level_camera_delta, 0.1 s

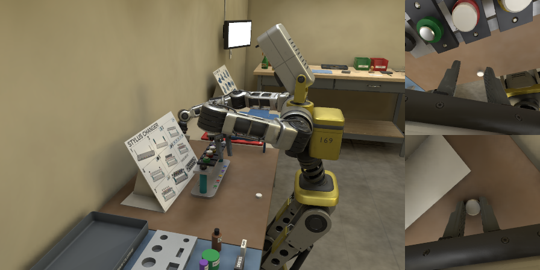R -142 689 1552, -24 94 -24, -70 0 72, 24. L 95 555 1255, 17 96 -22, 78 1 63, 40. Base. Camera 707, 0 35 94, 100 0 0

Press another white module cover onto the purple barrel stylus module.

R503474499500500500476 L539523477495505495500 B500500500
